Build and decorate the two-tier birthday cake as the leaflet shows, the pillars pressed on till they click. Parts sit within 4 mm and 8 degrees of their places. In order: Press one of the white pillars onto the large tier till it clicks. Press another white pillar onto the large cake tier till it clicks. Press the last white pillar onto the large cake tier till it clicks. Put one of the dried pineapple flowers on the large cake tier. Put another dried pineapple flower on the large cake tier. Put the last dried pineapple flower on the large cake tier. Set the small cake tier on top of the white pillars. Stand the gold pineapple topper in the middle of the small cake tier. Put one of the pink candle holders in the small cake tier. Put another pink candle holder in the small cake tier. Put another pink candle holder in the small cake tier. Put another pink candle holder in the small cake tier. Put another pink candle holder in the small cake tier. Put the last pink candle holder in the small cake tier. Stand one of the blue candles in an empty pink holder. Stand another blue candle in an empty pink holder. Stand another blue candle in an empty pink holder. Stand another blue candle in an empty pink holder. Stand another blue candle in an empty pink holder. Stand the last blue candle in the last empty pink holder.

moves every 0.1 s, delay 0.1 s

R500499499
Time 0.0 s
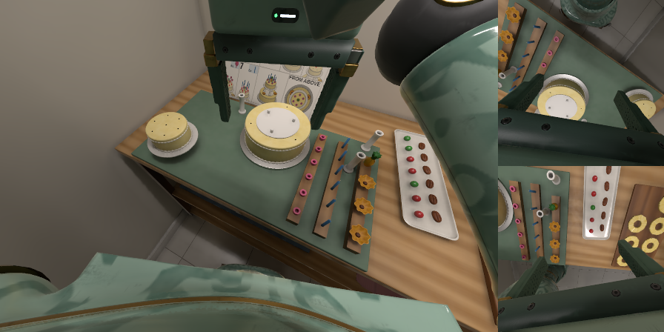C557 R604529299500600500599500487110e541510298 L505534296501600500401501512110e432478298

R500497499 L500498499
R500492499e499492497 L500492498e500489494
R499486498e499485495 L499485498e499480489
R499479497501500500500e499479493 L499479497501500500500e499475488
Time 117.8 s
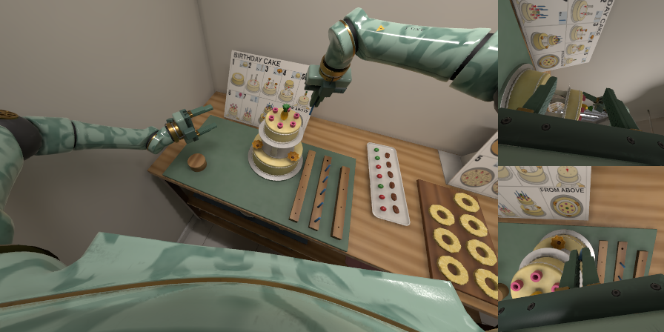C557 R551584373503597526599500487006e589522299 L465599373585500553500400500072e388548301

R448476497
R447484489
R456493485
R467499484e486500503
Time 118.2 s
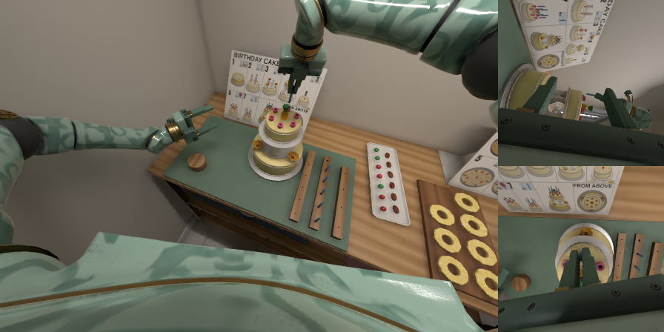C557 R530574373503597526599500487006e574516303 L465599373585500553500400500072e389548301

R483501490e494504502
hold
R500500499
hold
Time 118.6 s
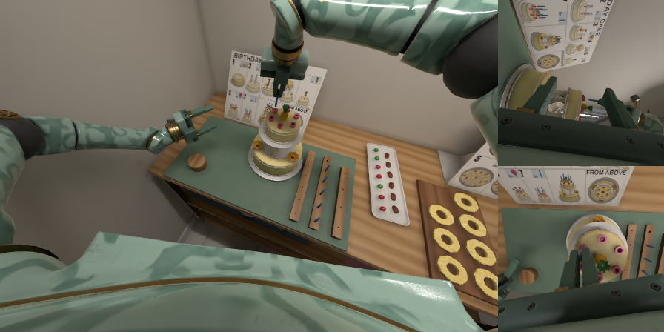C557 R520574369503596526599500487006e570517304 L465600374585500553500400500072e389549301

R500500499
R501505499
R502510499
R501514500
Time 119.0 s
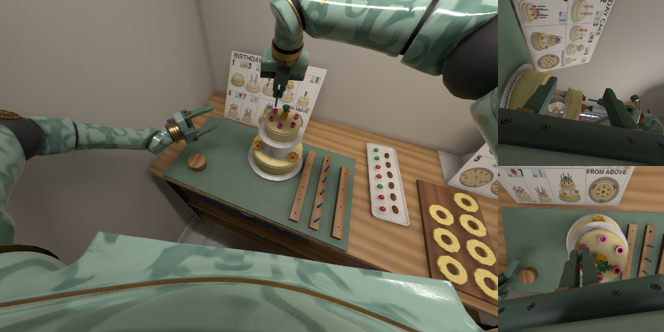C557 R520575368503596526599500487006e570518304 L465600374585500553500400500072e389549301

R500513500
R500508499
hold
hold
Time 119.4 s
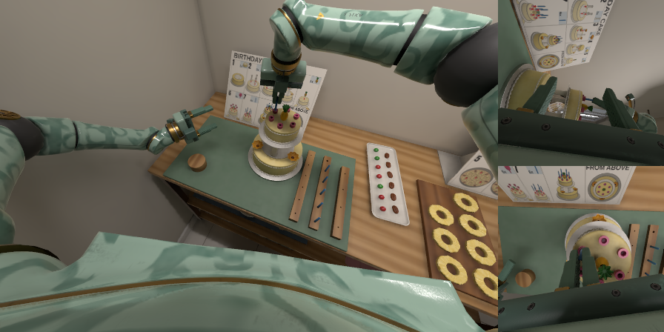C557 R521580368503597526599500487006e571520304 L465600374585500553500400500072e389549301

R500500500
hold
hold
R500500499500500500510
hold
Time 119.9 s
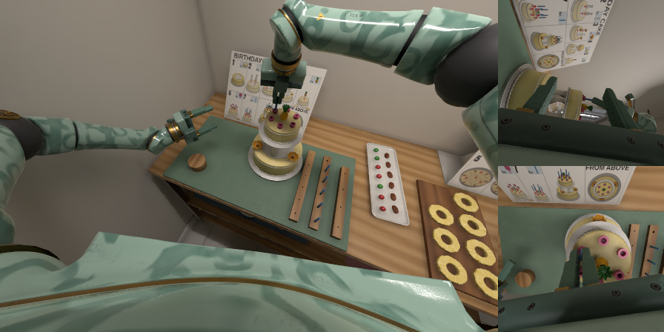C557 R521580369503597526599500487006e571521304 L465600374585500553500400500072e389549301

hold
hold
R500497500
R500487500
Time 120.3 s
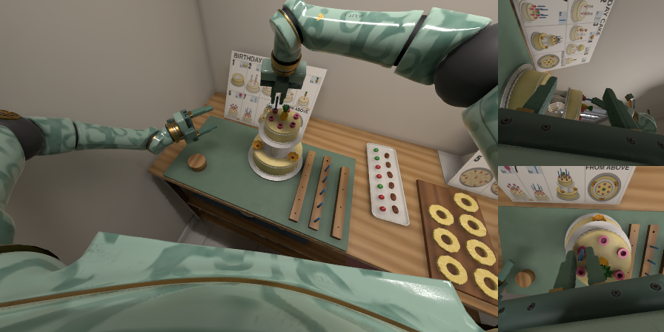C557 R521580368503597526599500487016e571521304 L465600374585500553500400500072e389549301

R501476499
R507472496
R515476491499500500500
R529490485498500500500
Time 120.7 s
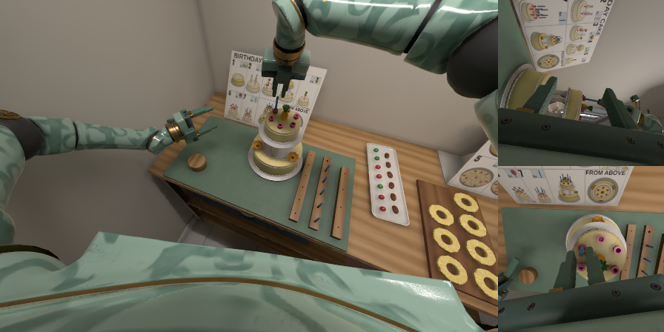C557 R523571368503597526599500487016e574514303 L465600374585500553500400500072e389549301

R541505480498500500500
R546518477497500500500
R545524477497500501506
R542528478
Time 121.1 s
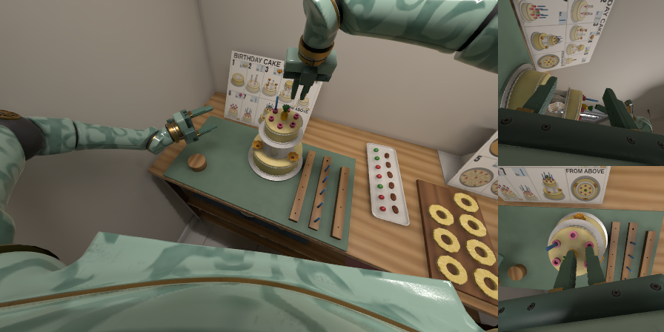C557 R536573361503597524599500487016e587515299 L465600374585500553500400500072e389549301

R540531479497500500500
R538534480
R536537481497501500500
R534539482
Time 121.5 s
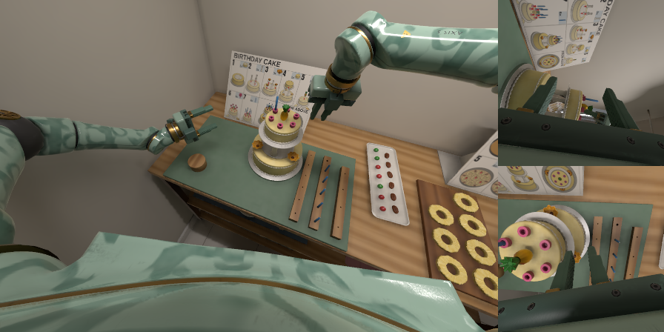C557 R555587351502598520599500488022e605523289 L465600374585500553500400500072e389549301

R531540483498500500500
R529543484498500500500
R527545486497500500500
R525547487
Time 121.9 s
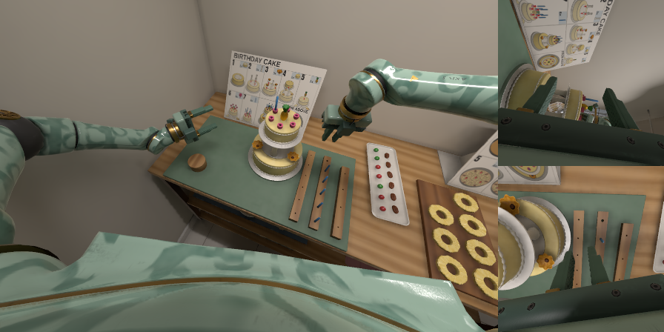C557 R567605344502599517599500487022e613531283 L465600374585500553500400500072e389549301

R521545489498500500500
R517538491
R512529493499500500500
R506516496
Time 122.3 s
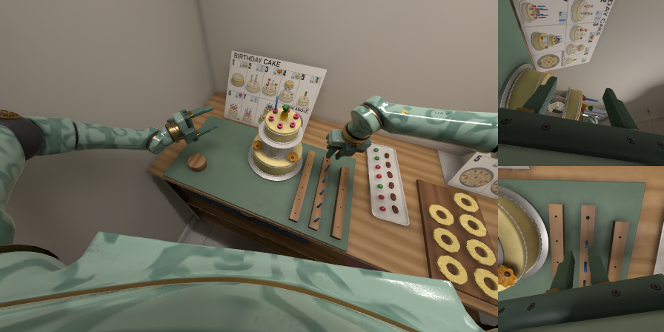C557 R575621340502599514599500487022e615538280 L465600374585500553500400500072e389549301

hold
hold
hold
R500510500
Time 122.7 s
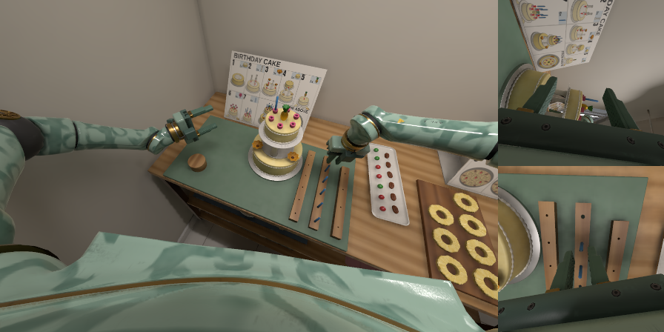C557 R577625339502599514599500487022e615540280 L465600374585500553500400500072e389549301

R499520500
R499525500
R499521500
R500513499
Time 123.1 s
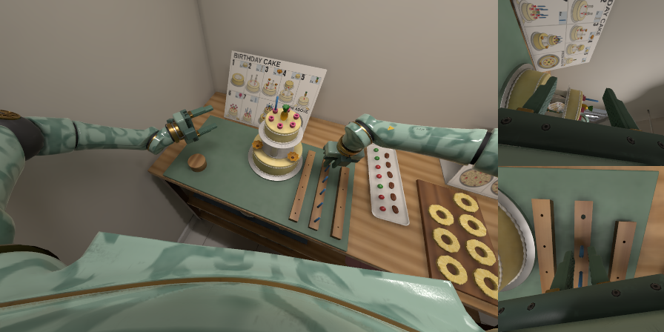C557 R576634339502599514599500487022e613545281 L465600374585500553500400500072e389549301

R500506499
hold
hold
R499499500500500500485
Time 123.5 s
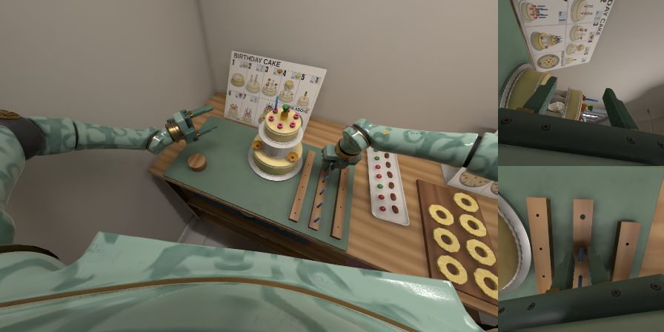C557 R576635339502599514599500487022e612546281 L465600374585500553500400500072e389549301

hold
hold
hold
R500497500
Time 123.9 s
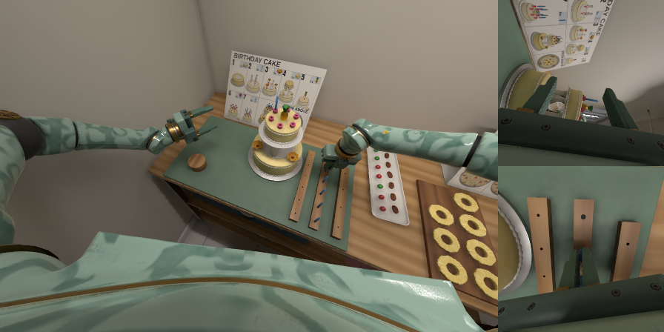C557 R576635339502599514599500487006e612546281 L465600374585500553500400500072e389549301

R500487499
R499474500
R495462503
R490455507e502482502
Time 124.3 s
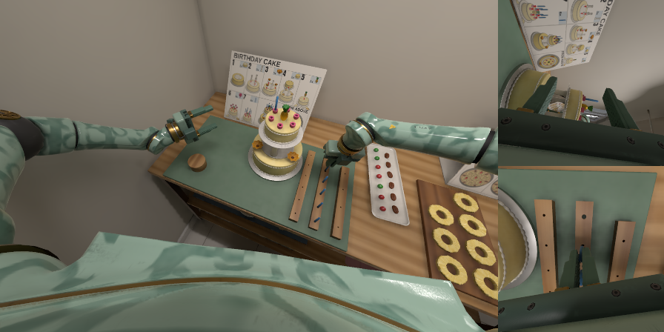C557 R576628340502599514599500487006e613543281 L465600374585500553500400500072e389549301

R483451511e496479508
R478451513
R476452515
R475453516
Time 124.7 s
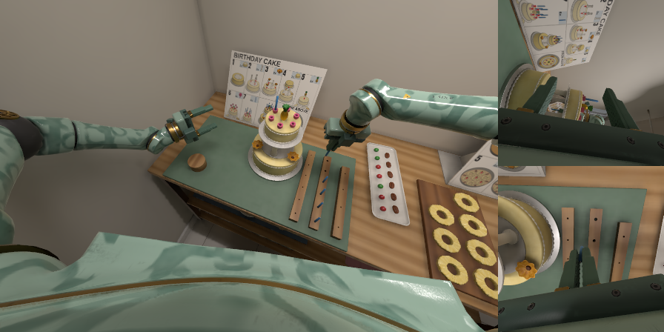C557 R567606345502599514599500487006e611531285 L465599373585500553500400500072e389549301

R474454517
R472455517
R471457518
R469457520
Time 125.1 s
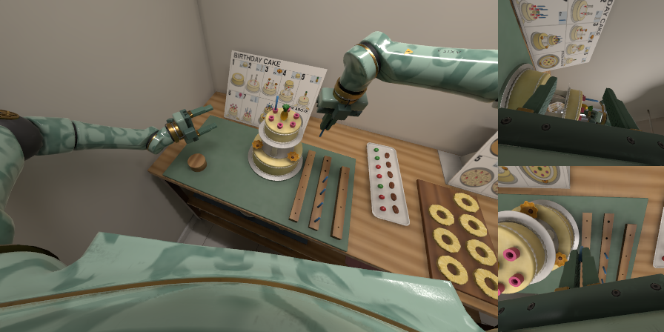C557 R556587353502599514599500487006e602522292 L465599373585500553500400500072e389549301

R468461521
R465464522
R462474524
R459483526
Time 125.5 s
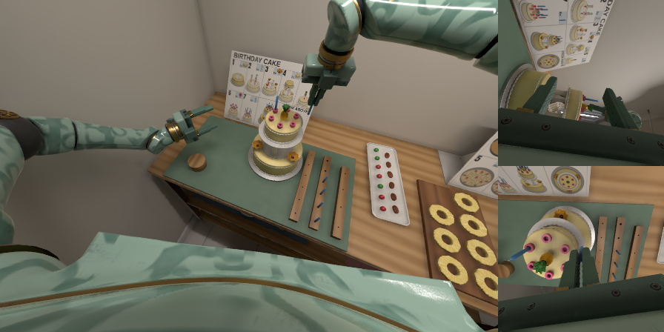C557 R542573363502599514599500487006e586514299 L465599374585500553500400500072e389549301

R466498522
R476508515
R489509508
hold
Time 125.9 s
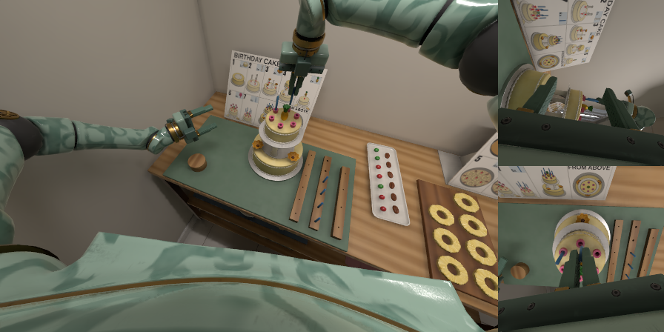C557 R531573369502599513599499487006e573515303 L465599373585500553500400500072e389549301

hold
hold
hold
hold
R500500499500500501500
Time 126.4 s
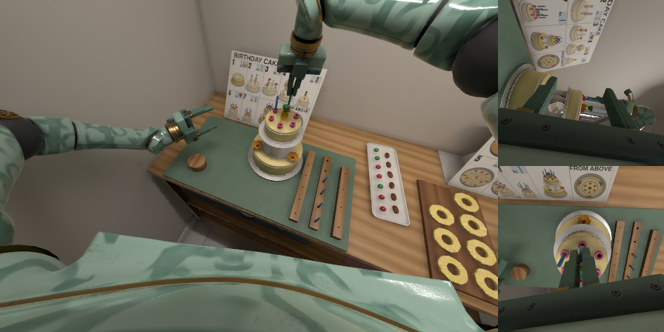C557 R531574370502599514599500487006e572516303 L465599373585500553500400500072e389549301

R501500499
hold
hold
hold
R500505499
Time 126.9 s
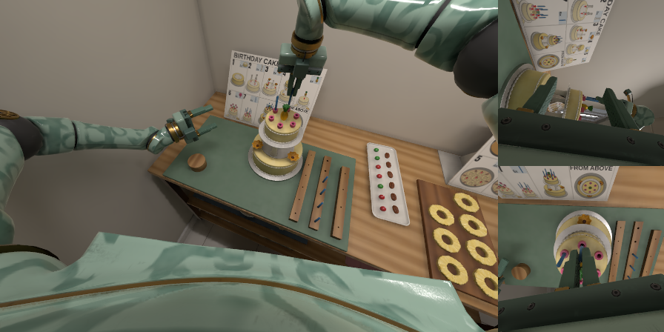C557 R531574370501599514599500487006e573516303 L465599373585500553500400500072e389549301

R500511499
R500514499
R500512499
R500507499
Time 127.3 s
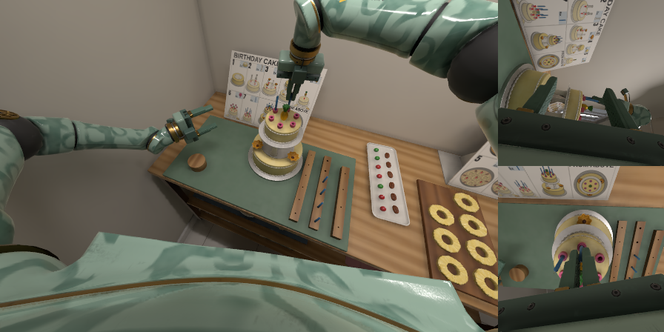C557 R531579369501599514599500487006e573519304 L465599373585500553500400500072e389549301

hold
hold
R500500500500500500510
hold
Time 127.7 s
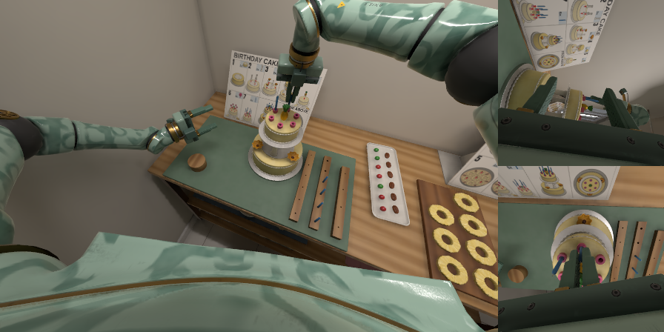C557 R531580369501599514599500487015e573520304 L465599373585500553500400500072e389549301

hold
hold
R500497499
R500485499
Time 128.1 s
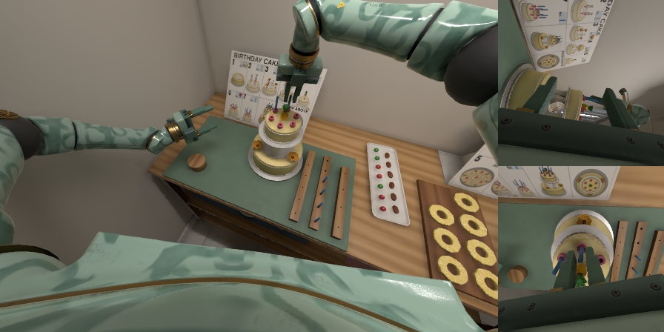C557 R531580369501599514599500487016e573520304 L465599373585500553500400500072e389549301

R502474499
R512473497
R525481493501500499500
R539498488502500499500
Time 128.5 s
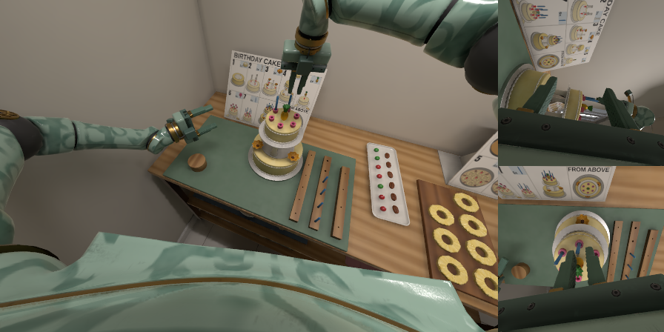C557 R536570368502599515599500487016e578514302 L465599373585500553500400500072e389549301

R546515483502500500500e549508483
R547528478502500500500e552516480
R542534475502500500506e548520478
R536538472502500499500
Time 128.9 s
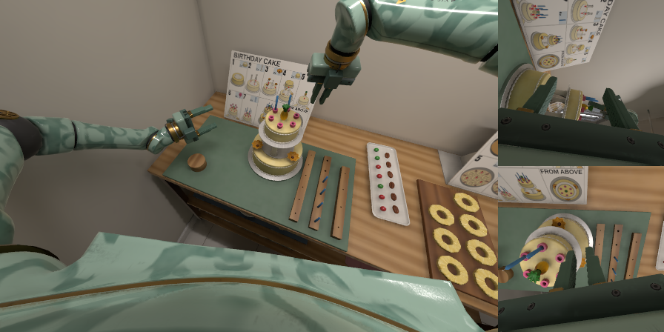C557 R552578361502598518599500487016e593516296 L465599373585500553500400500072e388548301

R531540470502500499500
R526542468502500500500
R523544467502500500500
R519546466502500500500
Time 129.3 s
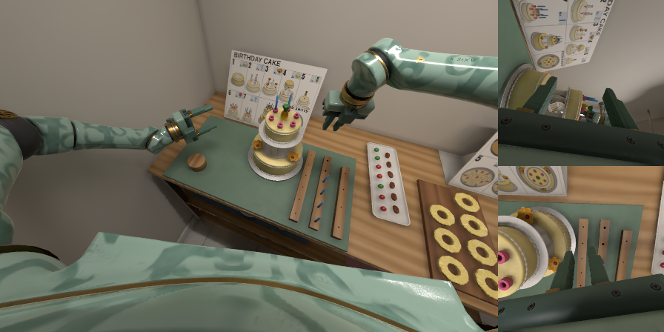C557 R566597347503598522599500487022e612527284 L465599373585500553500400500072e388548301

R515545466502500500500
R511546465502500499500
R508545466502500499500
R505538471
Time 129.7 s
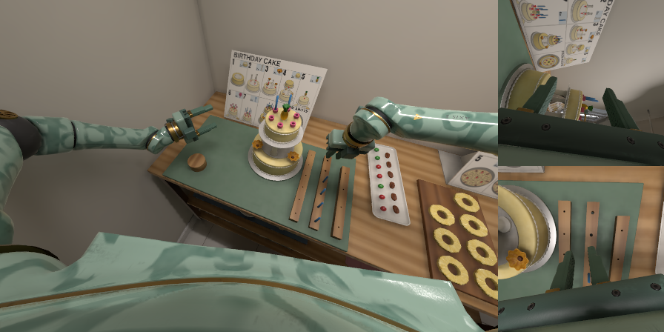C557 R570616333503597525599500487022e619536275 L465599373585500553500400500072e388548301

R503529478501500500500
R501516487
hold
hold
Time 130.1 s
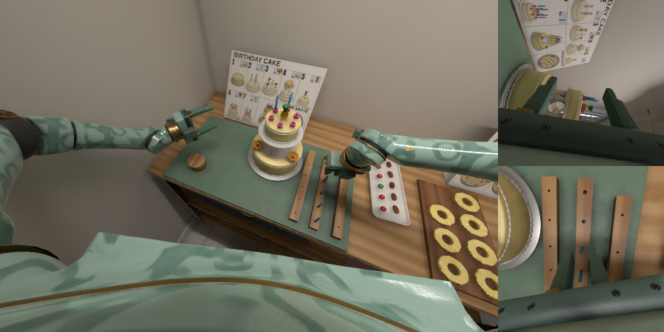C557 R571624327503597526599500487022e620540273 L465599373585500553500400500072e388548301

hold
hold
R500510500
R499520500
R499525500
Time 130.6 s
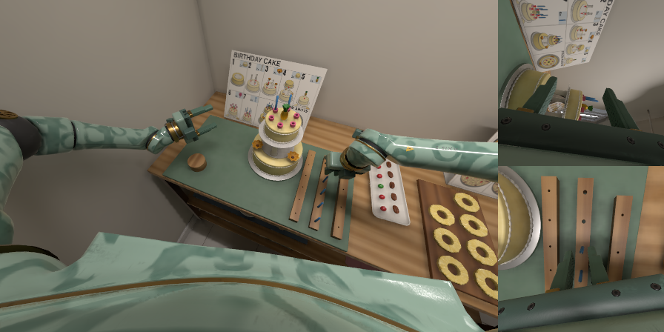C557 R571625327503597526599500487022e620541273 L465599373585500553500400500072e388548301

R500522500
R499515499
R499506499
R500501500
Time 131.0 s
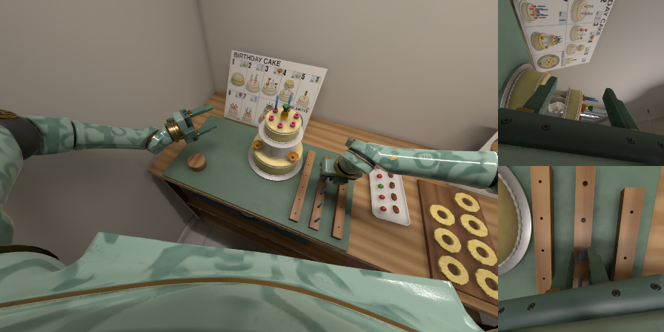C557 R571634327503597525599500488022e618546274 L465599373585500553500400500072e388548301

hold
R500500500500501500485
R500499500
hold
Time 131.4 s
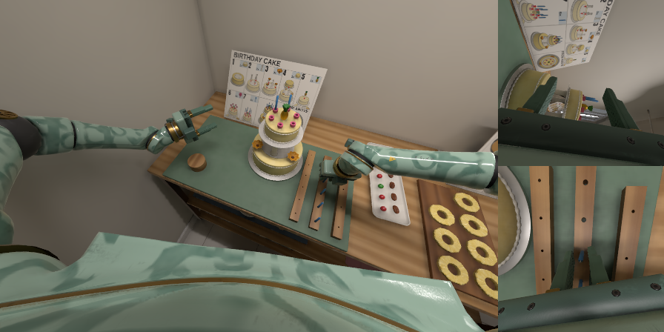C557 R571635327503597525599500487010e618546274 L465599373585500553500400500072e388548301

hold
R500493499
R500481499
R496469499
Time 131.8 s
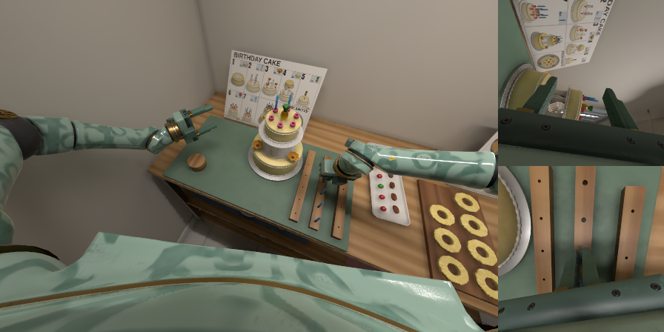C557 R571633327503597525599500487006e619544274 L465599373585500553500400500072e388548301

R488462498
R479458498500499500500
R471457498
R467458499
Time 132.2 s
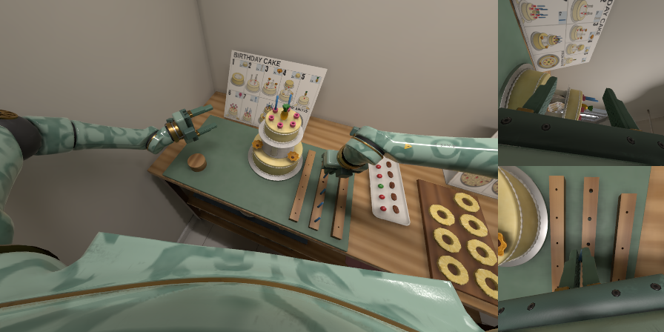C557 R566619327503597526599500487006e619538275 L465599373585500553500400500072e388548301

R464459501
R463460502
R462460504
R462461507
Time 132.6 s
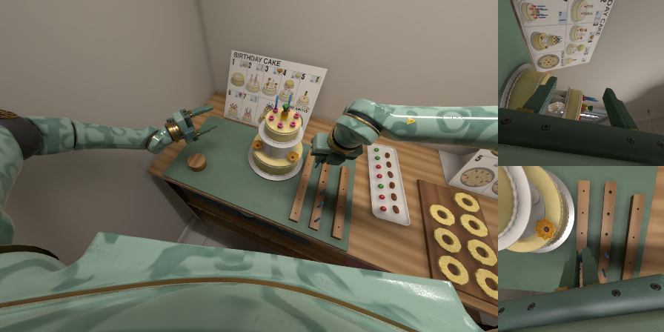C557 R550600327503597526599500487006e610528285 L465599373585500553500400500072e388548301

R462462510
R462463513
R463465517
R464468523
